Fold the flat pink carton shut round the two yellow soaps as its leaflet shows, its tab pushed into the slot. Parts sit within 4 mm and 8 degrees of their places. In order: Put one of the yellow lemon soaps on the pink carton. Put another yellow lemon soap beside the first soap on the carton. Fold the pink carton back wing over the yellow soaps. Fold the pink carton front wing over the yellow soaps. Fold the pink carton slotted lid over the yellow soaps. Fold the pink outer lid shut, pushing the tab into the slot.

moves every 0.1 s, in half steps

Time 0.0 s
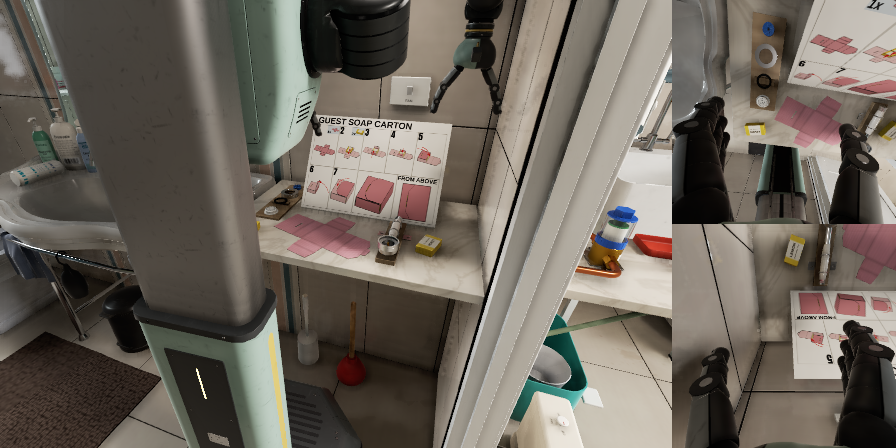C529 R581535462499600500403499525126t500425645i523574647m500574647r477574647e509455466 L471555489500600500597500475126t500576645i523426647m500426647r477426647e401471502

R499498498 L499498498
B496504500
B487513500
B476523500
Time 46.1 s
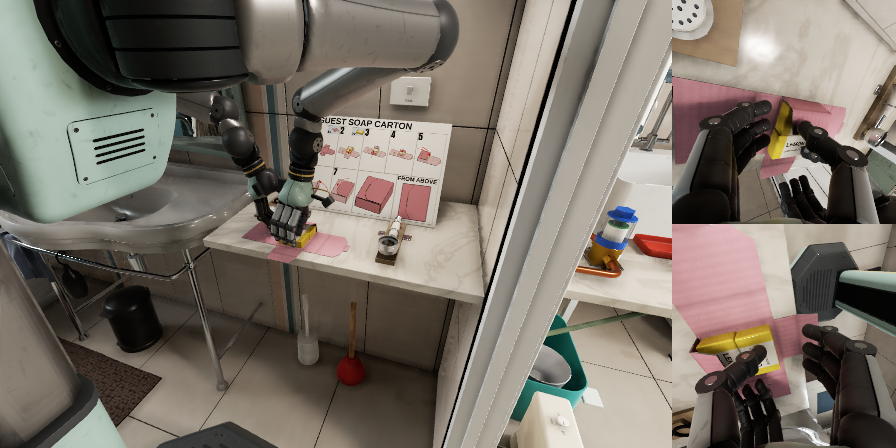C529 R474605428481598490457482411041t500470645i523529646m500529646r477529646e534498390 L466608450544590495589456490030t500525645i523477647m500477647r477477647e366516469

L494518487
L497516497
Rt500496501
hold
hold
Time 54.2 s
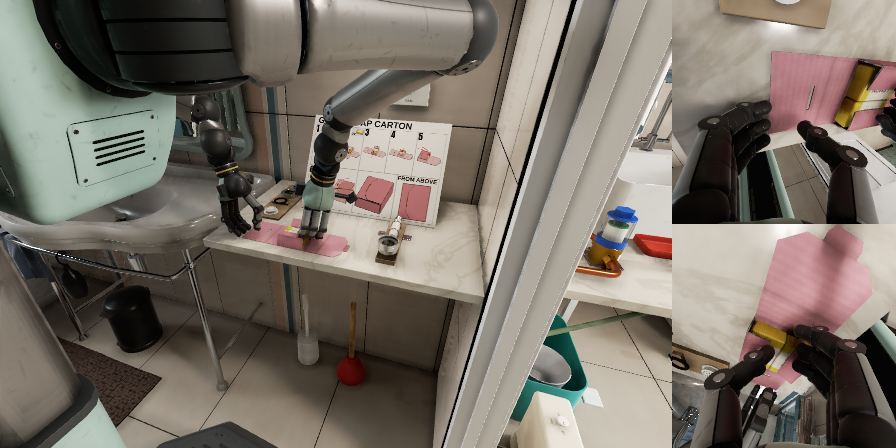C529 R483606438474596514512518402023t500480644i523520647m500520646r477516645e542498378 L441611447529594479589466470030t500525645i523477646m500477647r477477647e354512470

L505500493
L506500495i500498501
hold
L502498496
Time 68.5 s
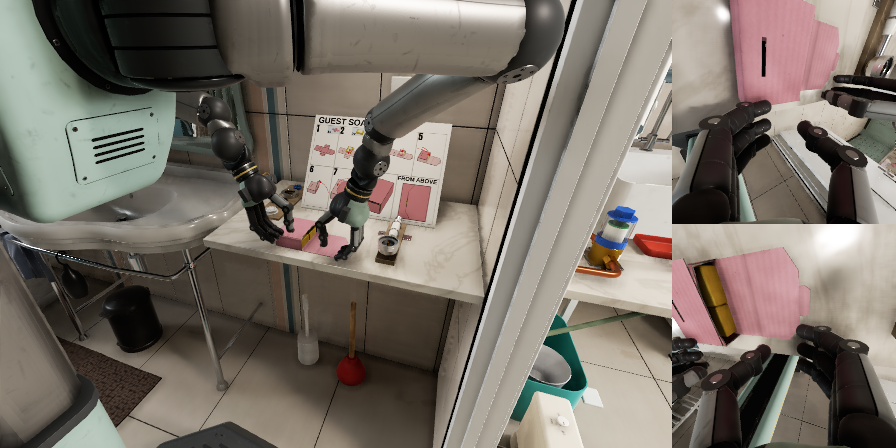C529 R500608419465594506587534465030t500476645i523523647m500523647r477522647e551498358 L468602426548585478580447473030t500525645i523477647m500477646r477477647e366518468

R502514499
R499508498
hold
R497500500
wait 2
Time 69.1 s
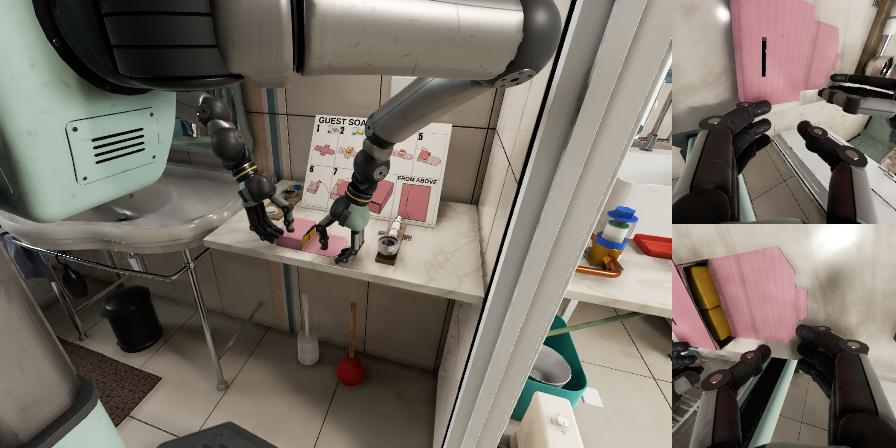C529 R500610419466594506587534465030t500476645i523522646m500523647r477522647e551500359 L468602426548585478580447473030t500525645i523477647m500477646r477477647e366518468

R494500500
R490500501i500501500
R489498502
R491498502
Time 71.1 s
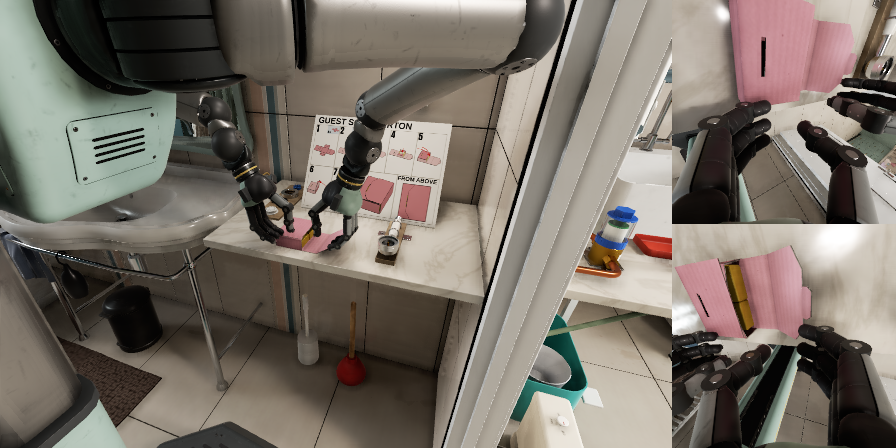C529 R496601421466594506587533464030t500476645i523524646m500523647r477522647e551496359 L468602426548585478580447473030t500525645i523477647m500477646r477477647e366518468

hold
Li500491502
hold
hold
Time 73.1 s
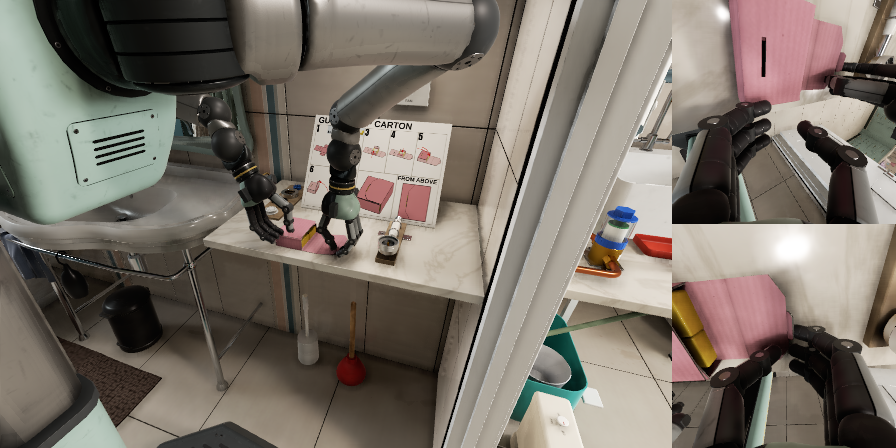C529 R502611424496600494593501464005t500489642i523516646m500512645r477512645e541496380 L467602426548585478580447473030t500525645i523477646m500477646r477477647e366519469

R491498502493498480500t500502500
R489496502495498485500t500499501i500495499m500500501r500500501
R487496503t500497502i500497500m500501501r500501501
R489496502500500503500t500496502m500502501r500502501
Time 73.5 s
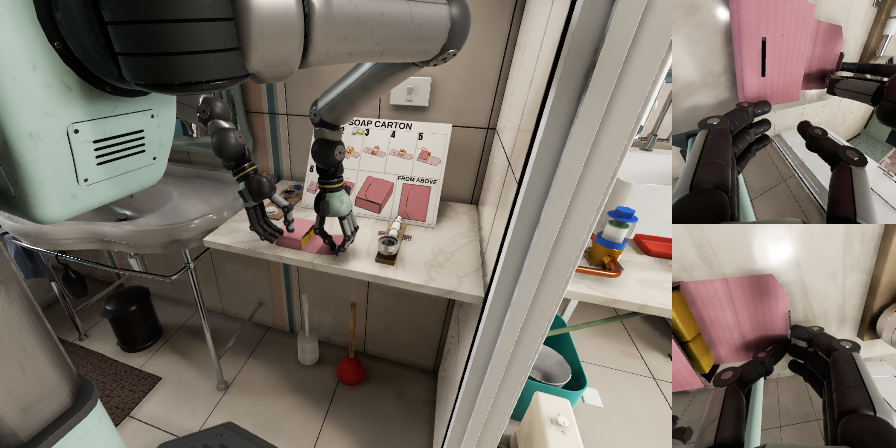C529 R501610424507599490593490465004t500490642i523516647m500512646r477511646e536495388 L467602426548585478580447473030t500525645i523477646m500477646r477477647e366519469

R489498502502500509500t500493503i500499500m500503501r500504501
R490500501503500510500t500494502i500498499m500502501
R493500501502500509500i500496498m500501500
Ri500494498
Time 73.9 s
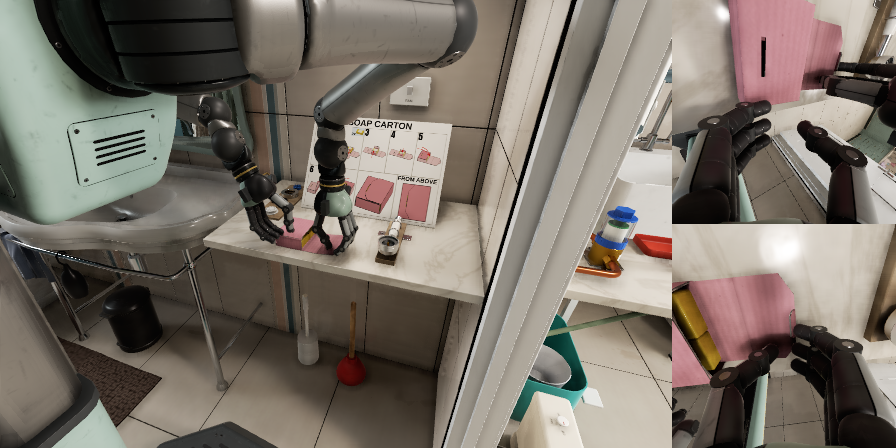C529 R500610425502600492593495464014t500485645i523520648m500516647r477515646e538496385 L468602426548585478580447473030t500525645i523477646m500477646r477477647e366519469

Ri500493498 Li500492502
R497498500500500500500i500492497 L497498500500500500500
Ri500491497m500498499
L499500498
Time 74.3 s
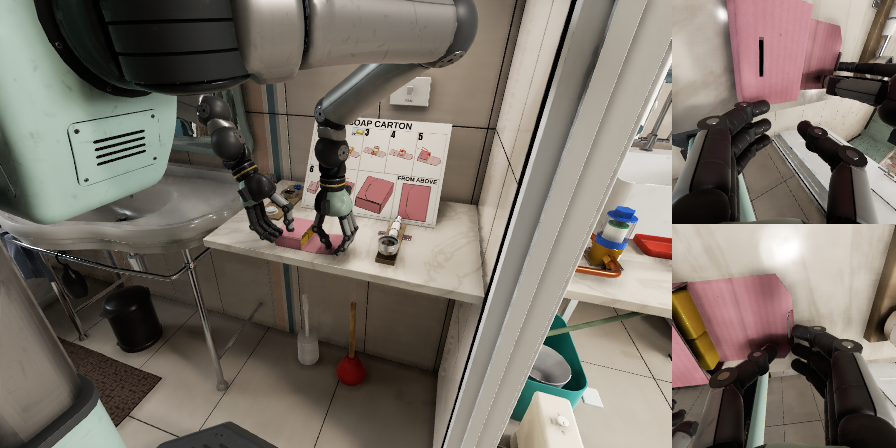C529 R500610425502600492593495464015t500484645i523517647m500516647r477515647e538496385 L467602426548585479580447473030t500525645i523475647m500477646r477477647e366518469

Ri500492498m500499500
Li500494502
Ri500492498
R494500500i500492498 L499504498i500495501
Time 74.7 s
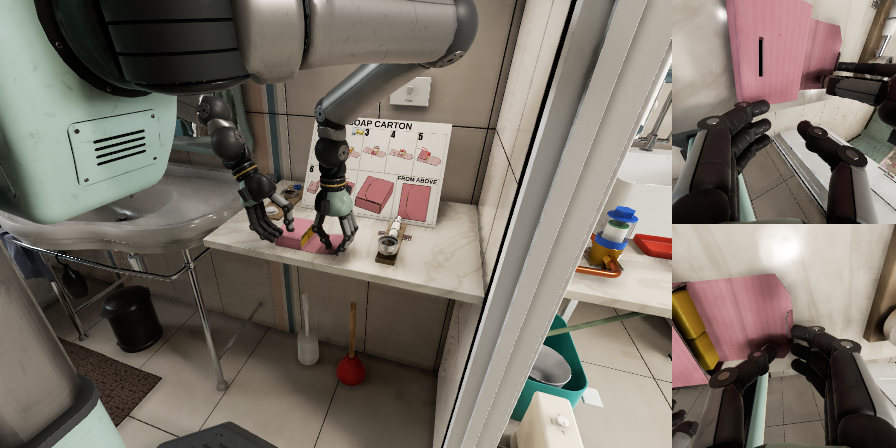C529 R500610425502600492593495464014t500484645i523516647m500515647r477515647e538496385 L467602426548585479580447473030t500525645i523475647m500477646r477477647e366518469

R493502498501498502500 L499508498497500500500i500496501
R492502499503498503500i500492498 L499510498
Ri500491497 L499506498497500500500
hold
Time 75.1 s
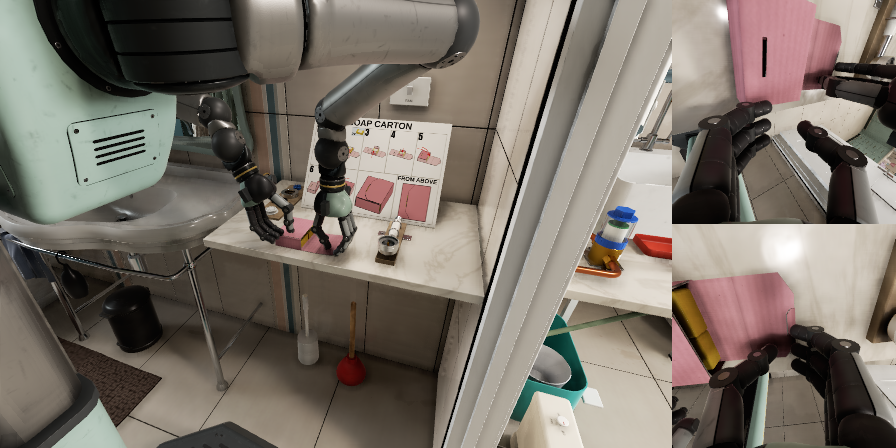C529 R500610425501600493593496465014t500484645i523516647m500515647r477515647e538496385 L468602426548585478581447473030t500525645i523478646m500477646r477477647e366519468

hold
R502494493515500511500
R511490491528498521500i500491497
R521494500526498528500
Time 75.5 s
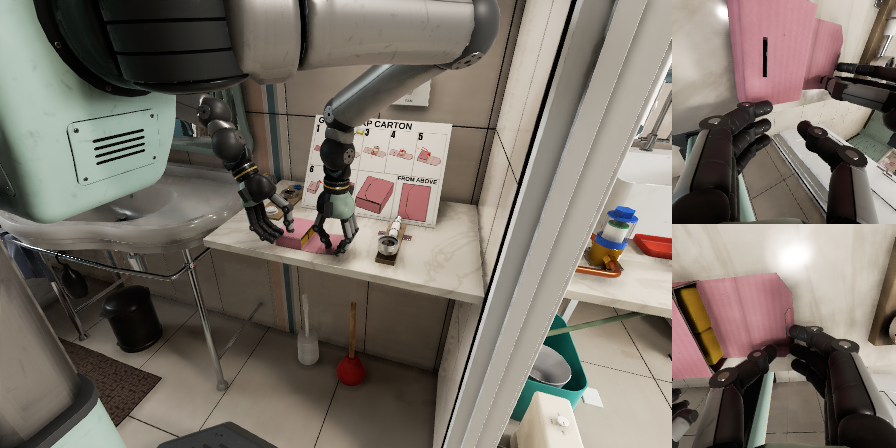C529 R501609424494600502593506465013t500484645i523514647m500514646r477515647e544496375 L467602426548585478580447473030t500525645i523478646m500477646r477477647e366519468

R530500516519500531500i500493497
R527504532512500529500 Li500492502
R523504539510500523500i500501500
R516504544507498518500i500506502 Li500492503
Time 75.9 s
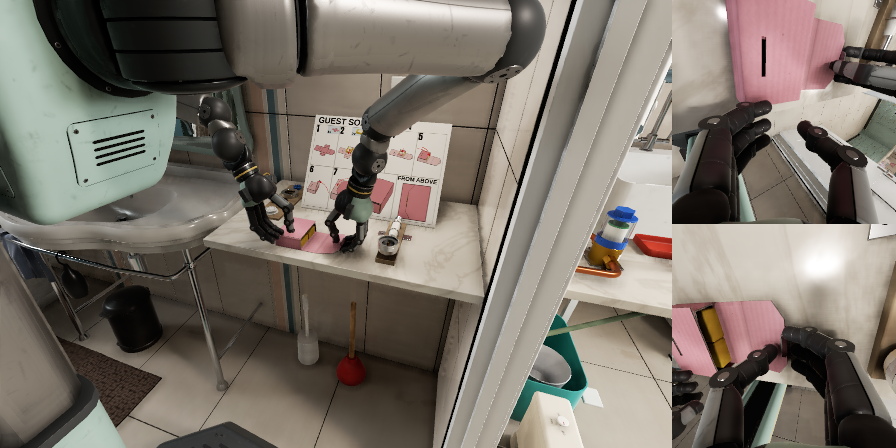C529 R506610430474596513590529467014t500484645i523508644m500515647r477515647e549499364 L468602426548585478581447473030t500525645i523478646m500477646r477477647e366519468

R514504544505500512500i500507502
R506502529502500506500 L499506498
R499500508501500502500i500503501
R499498498
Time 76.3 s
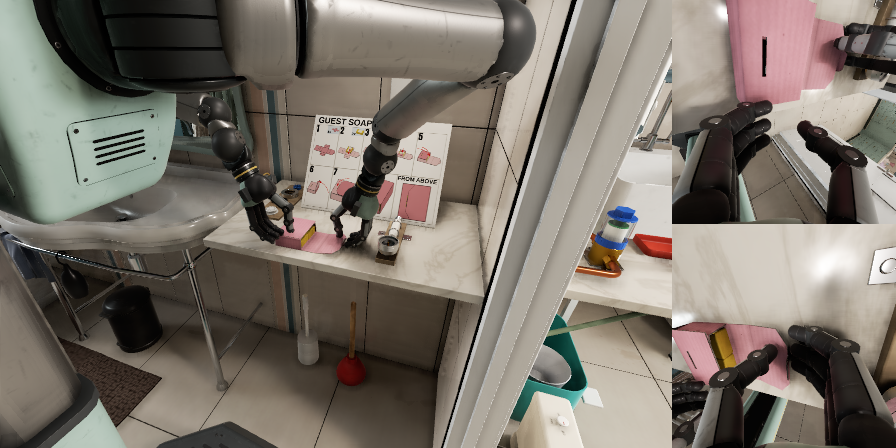C529 R508611437469594515588534468014t500484645i523514646m500515647r477515647e548501366 L467602426548585478581447473030t500525645i523478647m500477646r477477647e366519468

hold
Li500491502
Li500490502
R496498501t500498500i500502500m500502500r500502500
R490500506500498500500
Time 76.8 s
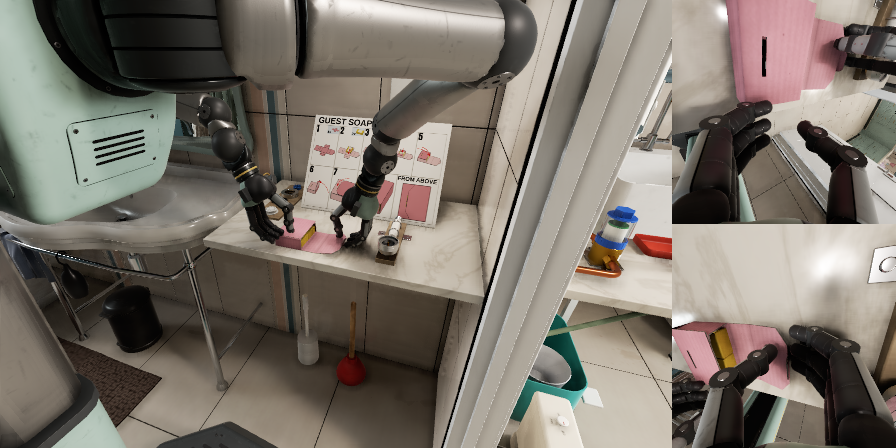C529 R508610437469594515588534468014t500483645i523515646m500515647r477515647e548501366 L468602426548585478581447473030t500525645i523478646m500477646r477477647e366519468

R485498507t500497500i500503500m500503500r500503500 Li500490503
R485496507t500497500i500503500m500503500
R488492505t500497500i500503500m500503500r500503500
R491486502501500502500t500496500i500504500m500503500r500503500
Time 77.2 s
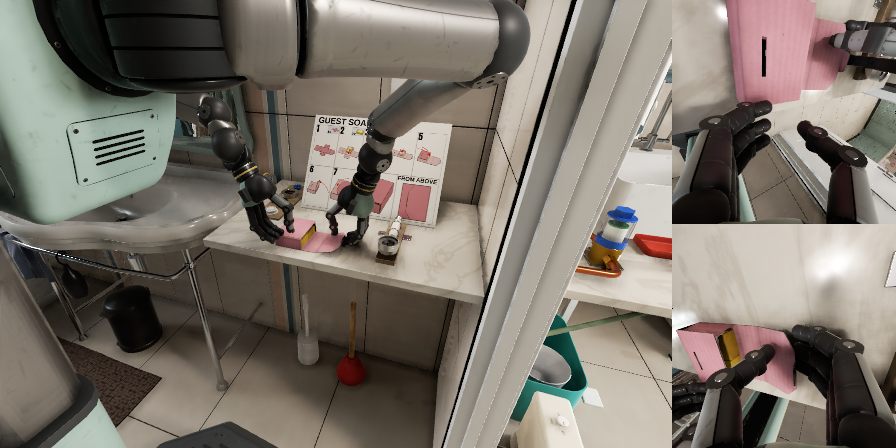C529 R505610438469594515589534469021t500480645i523518646m500519647r477518647e548501368 L468602426548585478581447473030t500525645i523478646m500477646r477477647e366519468

R489478502503500503500r500503500 Li500489503
R485474505501500504500t500496500i500504500m500503500r500504500
R481476506501500504500
R478480505
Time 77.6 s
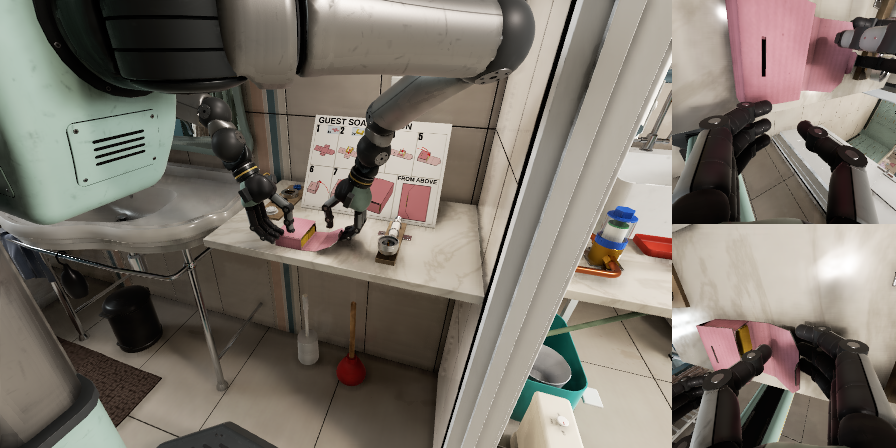C529 R502605439466593516588537470029t500476645i523522646m500522647r477522647e548499367 L468602426548585478581447473030t500525645i523478647m500477646r477477647e366519468

R480478507503500503500
R478470508504498507500
R475460508503498513500 Li500489502
R471458509505500515500e502488493
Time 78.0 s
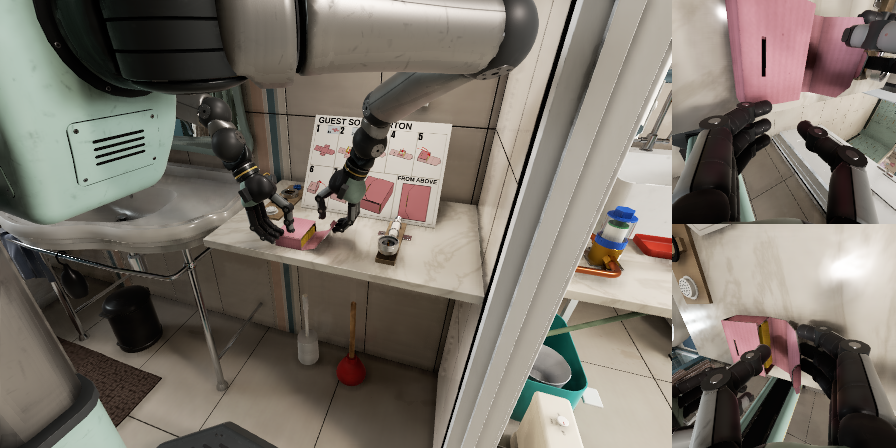C529 R497599441461590517586543471031t500475645i523523646m500523647r477523647e548498366 L468602426548585478580447473030t500525645i523478647m500477646r477477647e366519468

R465462509506500516500 Li500488502
R458466510506500516500
R455476512506500516500m500499499 L494506500
R451482513506500516500
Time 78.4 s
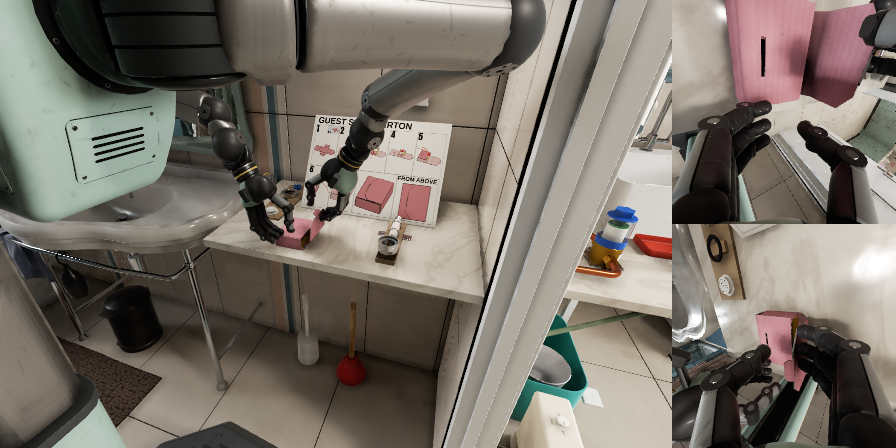C529 R489592443451585521580553473030t500475645i523523646m500523647r477523647e549497364 L468602426548585478580447473030t500525645i523477646m500477646r477477647e366519468

R449488515506500516500 L491504502i500488503
R451496513505498515500 L489504502
R455504512505498515500 L489504502
R461512510505500515500r500499500 L489504502
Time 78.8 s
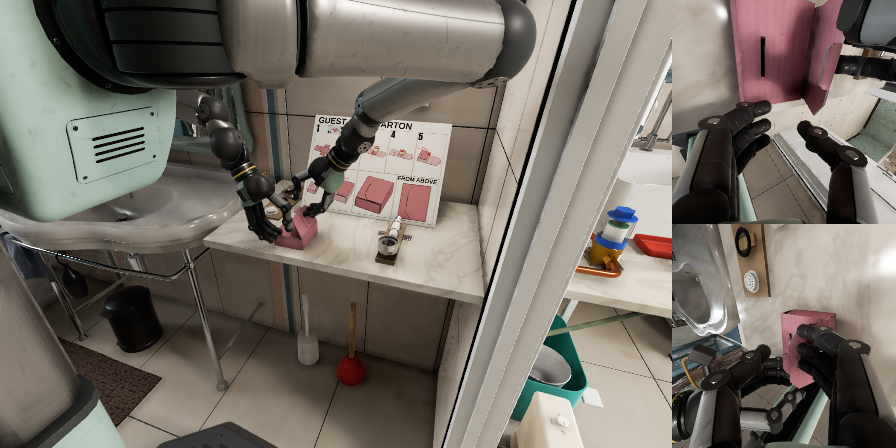C529 R479591447442578523574563476030t500475645i523523646m500523646r477524647e548501366 L466602426549585478580447473030t500525645i523477647m500477646r477477647e365518468

R470520508505500512500m500500501
R477524504
R484522503
R490518501
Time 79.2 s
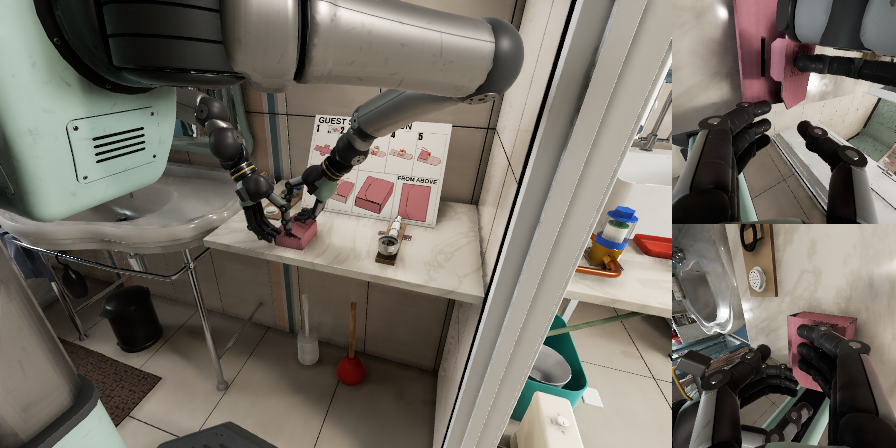C529 R474596448438574525571567477030t500475645i523523646m500523647r477523647e547506368 L466602426549585478580447473030t500525645i523477647m500477646r477477647e364518469

R496512501
R497506500
hold
hold
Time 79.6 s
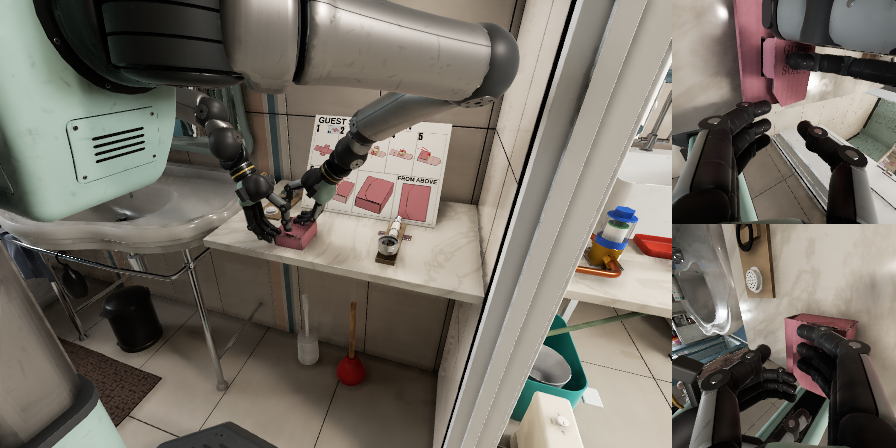C529 R474597448438574525571567477030t500475645i523523646m500523647r477522646e546507369 L466602426549584478580447473030t500525645i523477647m500477646r477477647e364518469

L494506500
Rr500501500 L493506501
R496500498
R494502500
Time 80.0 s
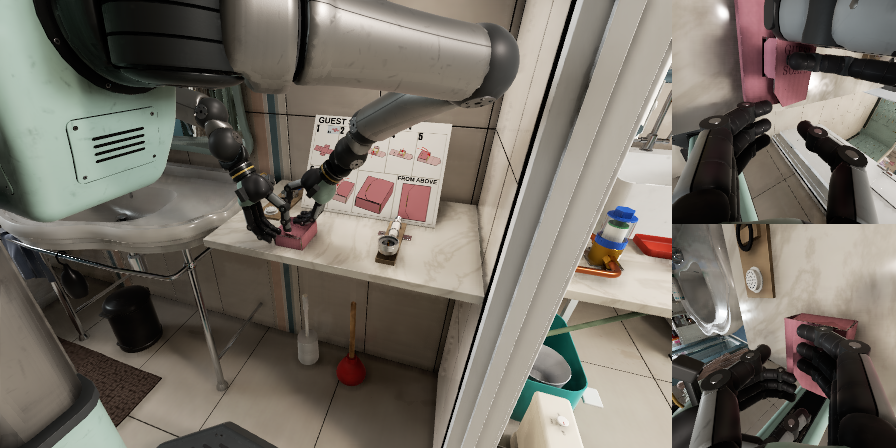C529 R474597448438574525571567477030t500475645i523523646m500522647r477522646e546507369 L466602427549584477580447473030t500525645i523478647m500477646r477477647e364518468

hold
R497502500r500501500
R497502500
Rr500502501
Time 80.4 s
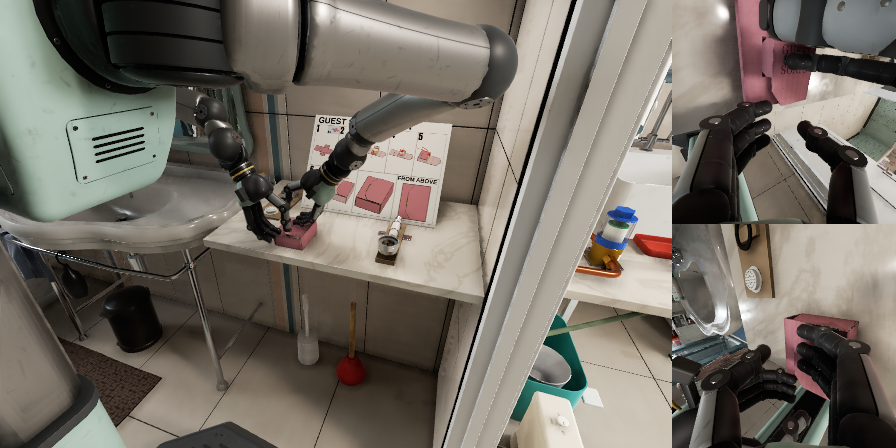C529 R473598448438574525571567477030t500475645i523523646m500522647r477522646e546507369 L466602427549584477580447473030t500525645i523478647m500477646r477477647e364518468

Li500487502
hold
Li500486502
hold
L496504498
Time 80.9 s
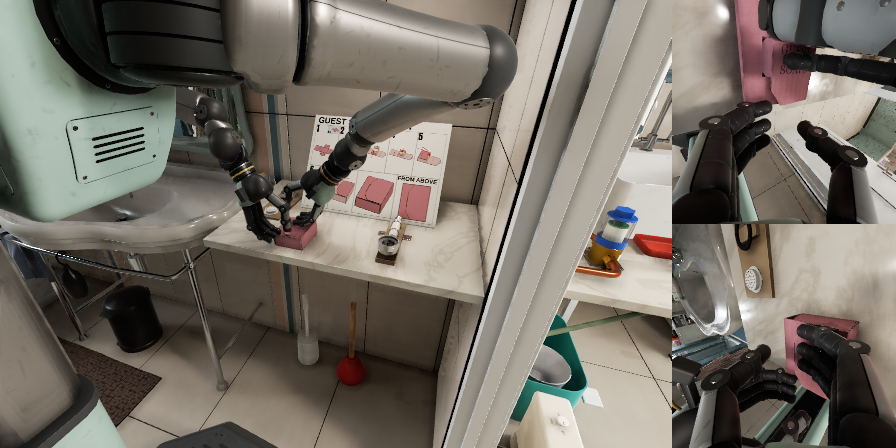C529 R473598448438574525571567477030t500475645i523523646m500522647r477523647e546508369 L466602427549584477580447473030t500525645i523478646m500477646r477477647e364518469

L499504498i500486503
L500504497i500486503
L502506496
R497500500 L503506497
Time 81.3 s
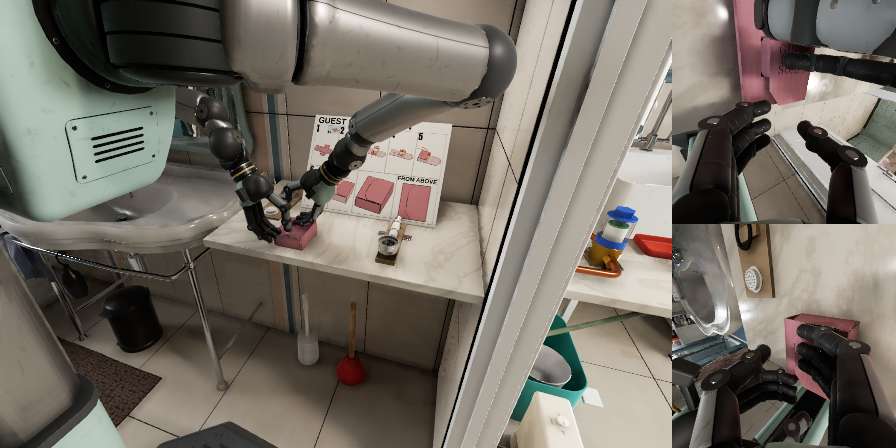C529 R473598448438574525571567477030t500475645i523523646m500522647r477523647e546507369 L466602426549585478580447473030t500525645i523477647m500477646r477477647e364518468

Rr500501500 L505506496
L506506495
L506508495
L505508496
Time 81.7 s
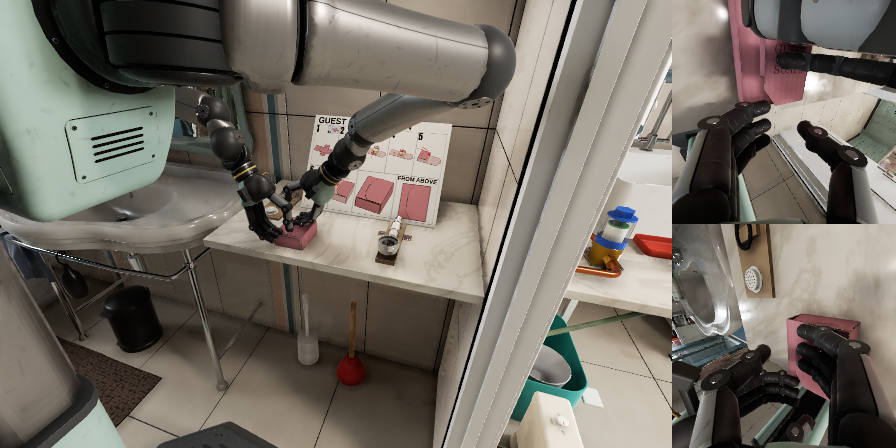C529 R473598448438574525571567477030t500475645i523523646m500522647r477523647e546508369 L467602426548585478580447473030t500525645i523476647m500477646r477477647e366518468

Rr500501500
hold
Li500488502
hold
R499500498 Li500489502
R499502498 Li500489503
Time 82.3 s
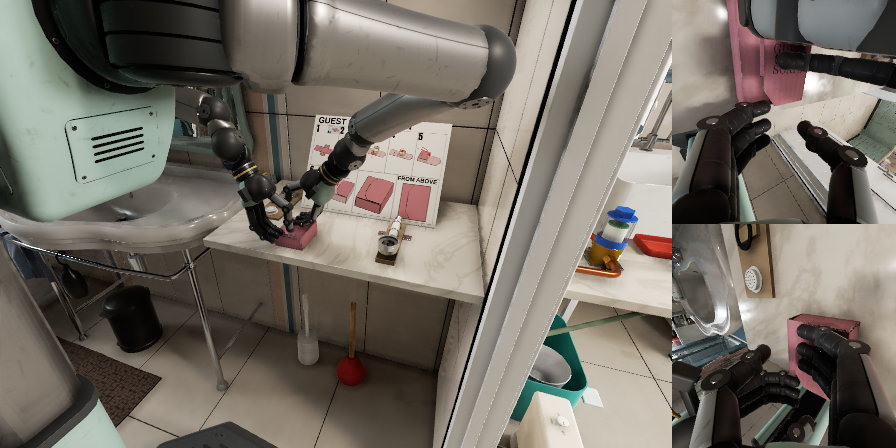C529 R473598448438574525571567477030t500475645i523523646m500522647r477523647e546508369 L467602426548585478580447473030t500525645i523476646m500477646r477477647e366518468

R499504498
R499504498
R499504498 Li500489503
R499504498
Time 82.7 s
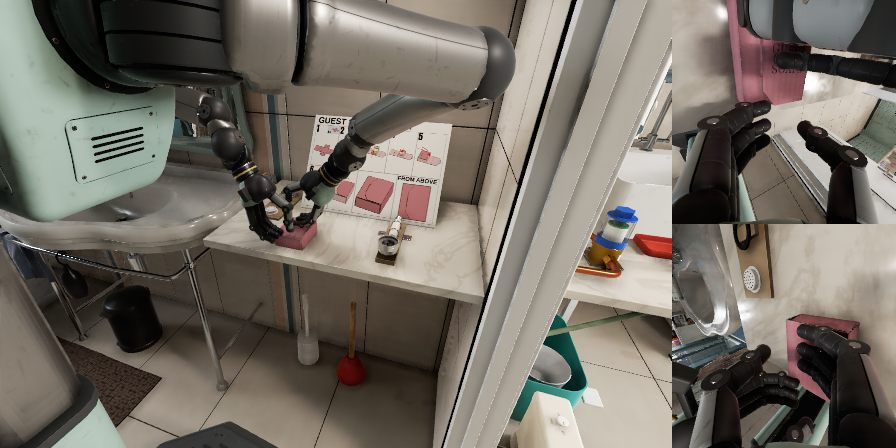C529 R473599448438574525571567477029t500475645i523523646m500522647r477522646e546508369 L467602426548585478580447473030t500525645i523476646m500477646r477477647e366518468

R499504498
Rm500501500r500503501
Li500490503
Rm500502500
Rr500504501
R497498497t500497500i500502500m500505500r500507501 L500502497t500502500i500487503m500497500r500497499
R496486498m500506500r500508501 L500492497i500486503
R500470497i500503500m500506500r500508501 L499478498t500503500i500486502m500497500r500497500
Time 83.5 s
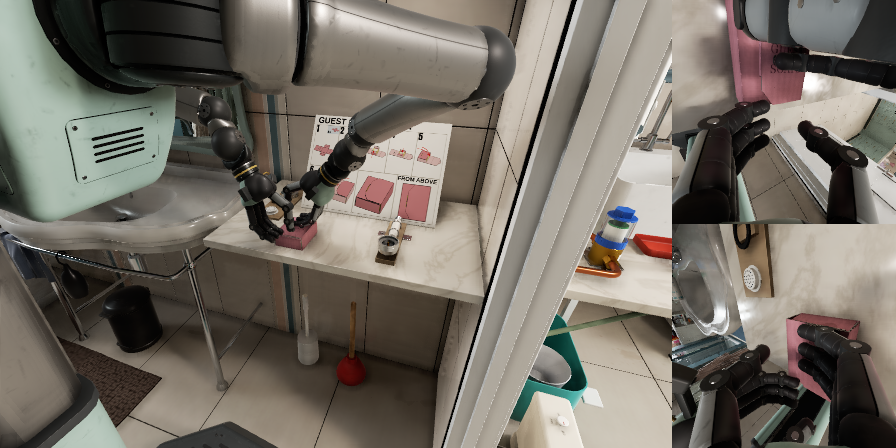C529 R473598448438574525571567477034t500474645i523524646m500525647r477526647e546508369 L468601426548585478580447473033t500526645i523474648m500476646r477475646e366518468

R505454496t500497500i500504500 L492462499t500504500i500486501m500496500r500497500
R513448491t500497500r500501500 L482452500t500503500i500495500m500498500
R527446482t500495500i500504500m500502500r500501500e515468471 L469450503t500505500i500503498m500496500r500496500
R540452476t500497500e516468463 L458456507i500507498
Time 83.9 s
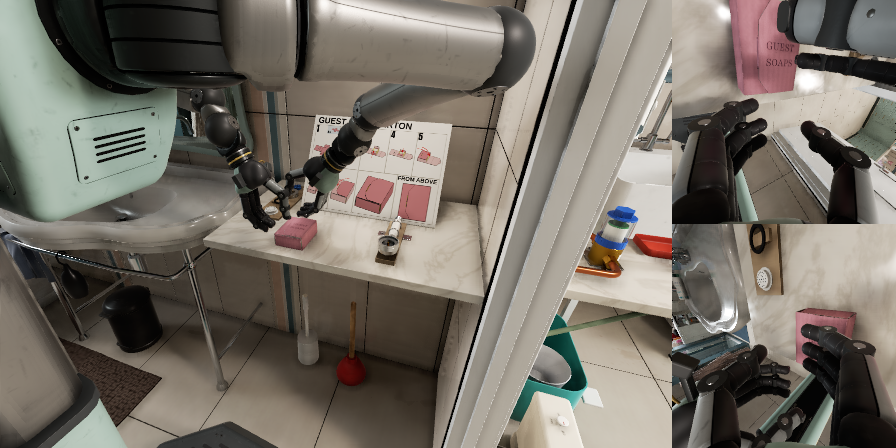C529 R477588446438574525571567477041t500470645i523528646m500529647r477530647e549502364 L464593427549584477580447474040t500529645i523463648m500472646r477472646e362513470

R550460473t500495500i500505500m500504500r500503500e515474456 L450462509t500505500i500503498m500495500r500495500
R548470472t500498500i500502500m500502500r500502500e511478461 L452470509t500503500i500502499m500497500r500497500
R536480477t500495500i500505500m500505500r500505500 L463482506t500505500i500497500m500495500r500494500
R521488485500500500500t500495500 L477488504i500497500m500496500
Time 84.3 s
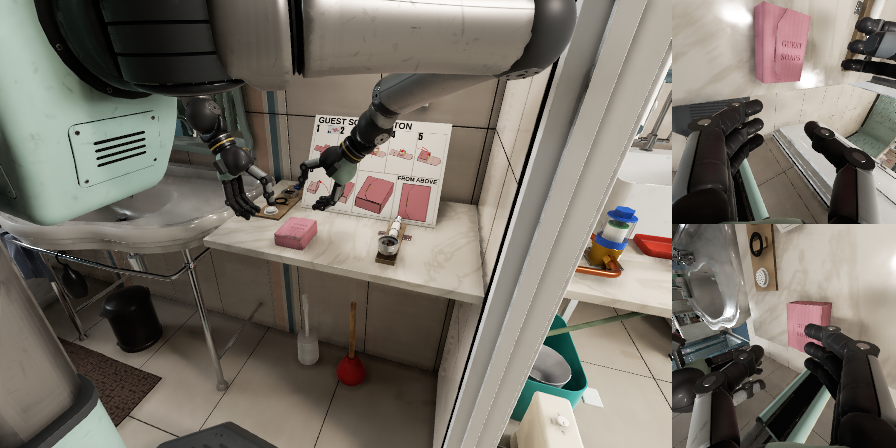C529 R487581441438574525571567477048t500467645i523532646m500532647r477532647e552497355 L455586428549584477580446474048t500534645i523467647m500468646r477468646e352509470

R508498493t500496500
Rm500502500
L499500498
hold
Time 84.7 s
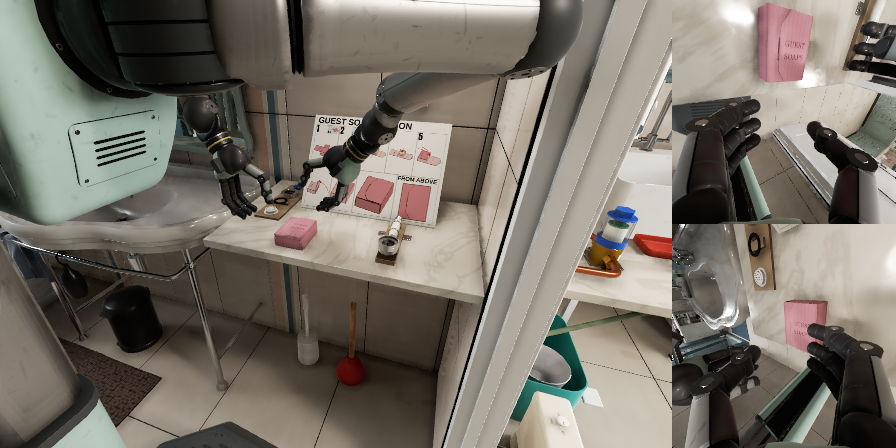C529 R488581440438574525571567477054t500463645i523535646m500535647r477535647e552497354 L454586429549584477580447474054t500536645i523465647m500465646r477465646e351509470

hold
hold
hold
hold
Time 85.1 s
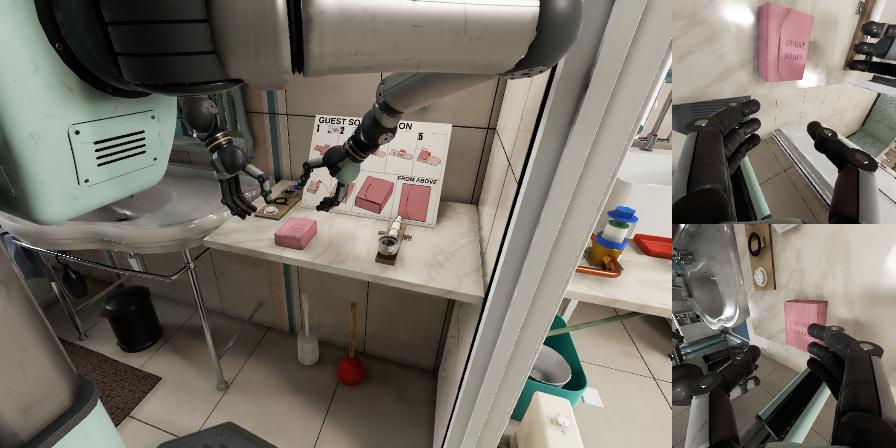C529 R488581440438574525571567477055t500463645i523535646m500535647r477535647e552497354 L454586429549584477580447474054t500536645i523465647m500465646r477464646e351509470

hold
hold
hold
hold
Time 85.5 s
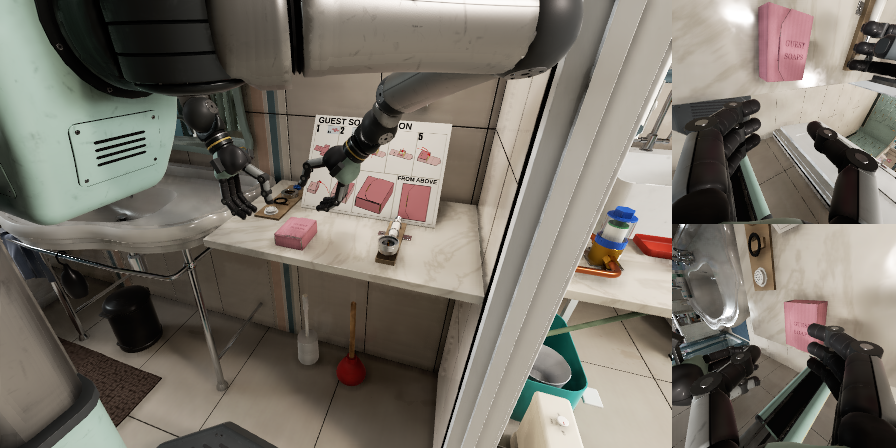C529 R488581440438574525571567477055t500463645i523535646m500535647r477535647e552497354 L454586429549584477580447474054t500536645i523465647m500465646r477464646e351509470

done
